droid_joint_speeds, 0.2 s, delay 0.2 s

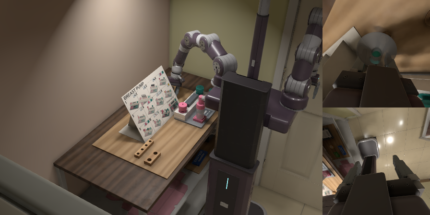R joints 3 14 0 148 0 18 -3, 289 -198 1140, 0 0 -100, 0 -100 0, 94. L joints 61 66 25 62 -31 41 14, 198 592 898, -37 2 -93, 70 -65 -29, 54. Torso joints 886. Base. Camera -1554 -422 2250, 69 43 -58, 53 -85 0

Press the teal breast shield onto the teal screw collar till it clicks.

[0.00, 0.00, 0.00, 0.00, 0.00, 0.00, 0.00, 0.00, 0.00, 0.00, 0.00, 0.00, 0.00, 0.00, 0.00, 0.65, 0.000, 0.000, 0.000, 0.00]
